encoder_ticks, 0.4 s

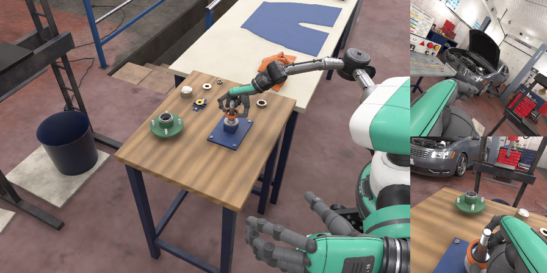R joints 114 77 -88 116 75 -53 66, 590 -235 938, 16 45 -88, 98 -20 7, 28, tips 16 18 107, 16 77 107, 6 45 64, -10 42 57, -22 42 52. L joints 67 77 29 114 82 -88 91, 401 382 1322, 73 -64 -25, -68 -71 -17, 96, tips 15 12 123, 21 -106 124, 4 -106 125, -13 -107 122, -28 -104 102. Torso joints 131. Base. Camera 440 675 1763, 19 -68 -71, -97 -25 -1
3341,2919,1050,3366,2906,1448,2797,28,16,18,107,16,77,107,6,45,64,-10,42,57,-22,42,52,2811,2926,2374,3350,2986,1046,3081,96,15,12,123,21,-106,124,4,-106,125,-13,-107,122,-28,-104,102,131,0,0,2048

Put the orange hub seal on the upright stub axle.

3300,2927,1034,3378,2859,1492,2820,13,17,21,106,17,72,106,6,45,64,-10,42,58,-21,41,53,2811,2925,2374,3350,2986,1046,3081,96,15,12,123,21,-106,124,4,-106,125,-13,-107,122,-28,-104,102,131,0,0,2048
